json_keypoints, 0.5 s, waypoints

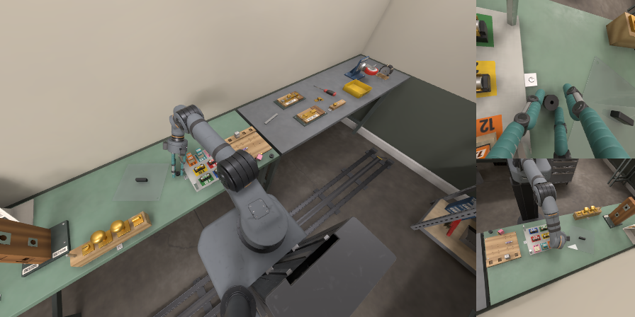R 582 157 16, -37 45 -82, -53 62 58, 40. Base. Camera -1 129 842, 47 -32 -82, -56 -83 0
{"arm": {"points": [625.5, 103.6, 114.1, 597.4, 138.6, -1.1, 565.9, 175.8, 33.3]}, "base": [0.0, 0.0, 0.000]}

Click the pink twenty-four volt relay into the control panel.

{"arm": {"points": [621.8, 76.4, 176.9, 596.5, 103.7, 58.2, 567.9, 151.2, 93.3]}}
